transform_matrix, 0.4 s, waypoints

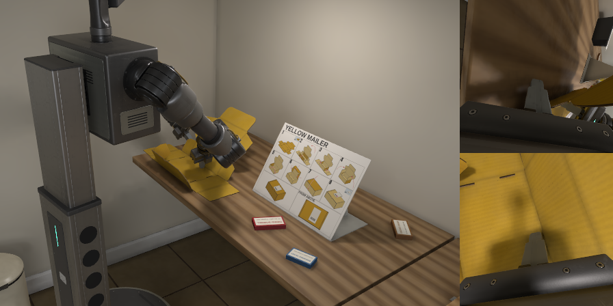R 526 76 18, 27 45 -85, 95 -25 17, 0. L 636 255 25, 14 -74 -66, -11 -67 73, 0. Base. Camera -686 -1289 887, 65 64 -41, 71 -70 3
right matrix: 0.132 0.954 0.270 0.526 0.856 -0.248 0.454 0.076 0.500 0.171 -0.849 0.018; gripper: 0.000
left matrix: 0.984 -0.108 0.144 0.636 0.034 -0.672 -0.740 0.255 0.177 0.733 -0.657 0.025; gripper: 0.000
base: 0.000 0.000 0.000

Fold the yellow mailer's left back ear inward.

right matrix: 0.136 0.955 0.263 0.525 0.863 -0.244 0.443 0.075 0.487 0.166 -0.857 0.006
left matrix: 0.984 -0.109 0.140 0.633 0.028 -0.683 -0.730 0.259 0.175 0.722 -0.670 0.027
